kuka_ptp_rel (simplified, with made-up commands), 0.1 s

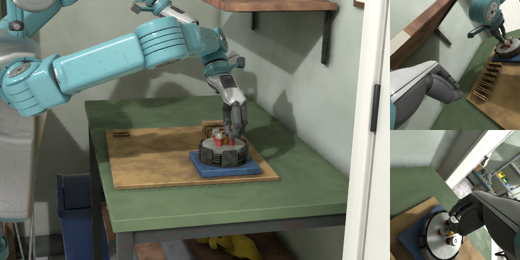R joints 135 35 -119 90 89 -107 139, 580 -317 104, 0 0 -100, -6 -100 0, 14, tips 10 33 123, 24 60 125, 6 64 126. L joints 145 26 -110 89 -72 44 -158, 623 25 235, 13 -12 -98, -73 66 -17, 1, tips 16 -35 124, 16 -59 125, 7 -43 74. Torso joints 139. Base. Camera -153 -1614 561, 42 86 -29, 90 -44 1

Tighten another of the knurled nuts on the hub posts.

R: PTP_REL {A1 0.33, A2 -0.01, A3 0.22, A4 -0.19, A5 0.14, A6 -0.41, A7 -0.33}
R: GRIP(14.6)
L: GRIP(1.4)
